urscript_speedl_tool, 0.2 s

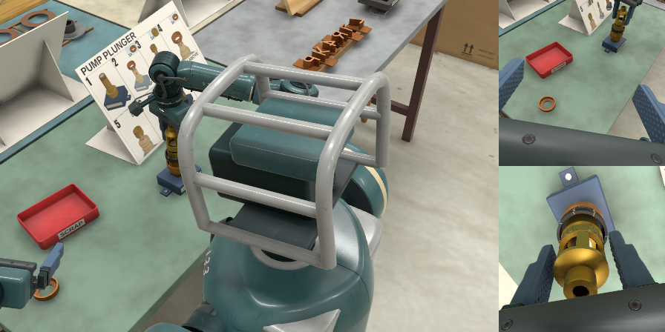R -198 888 1038, 0 100 -2, -72 1 70, 53. L -358 652 521, 0 40 91, 99 15 -7, 110. Base. Camera 1027, -1 69 73, 100 1 0

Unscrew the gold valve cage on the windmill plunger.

speedl(in_tool([-0.002, 0.004, 0.000, 0.01, -0.02, 2.11]), a=5) # right
rq_move(131) # right
speedl(in_tool([0.000, 0.000, 0.000, 0.00, 0.00, 0.00]), a=5) # left
rq_move(0) # left
set_base([0.000, 0.000, 0.00])
